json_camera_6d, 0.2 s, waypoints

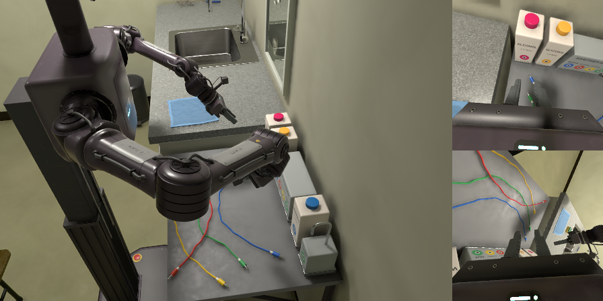R 47 64 1084, -35 18 92, -55 -83 -5, 26. L 27 -127 1410, 66 54 52, 16 58 -80, 26. Base. Camera 1057, -5 -74 -67
{"right": {"position": [0.047, 0.064, 1.084], "rotation": [-0.757, 0.527, -0.387, -0.554, -0.831, -0.047], "gripper": 0.026}, "left": {"position": [0.027, -0.127, 1.410], "rotation": [0.737, -0.610, -0.291, 0.161, 0.577, -0.801], "gripper": 0.026}, "base": [0.000, 0.000, 0.000]}

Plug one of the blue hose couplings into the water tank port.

{"right": {"position": [0.069, 0.100, 1.103], "rotation": [-0.997, 0.019, 0.072, -0.018, -1.000, 0.015], "gripper": 0.026}, "left": {"position": [0.050, -0.057, 1.420], "rotation": [0.697, -0.697, -0.168, 0.394, 0.568, -0.722], "gripper": 0.026}, "base": [0.000, 0.000, 0.000]}
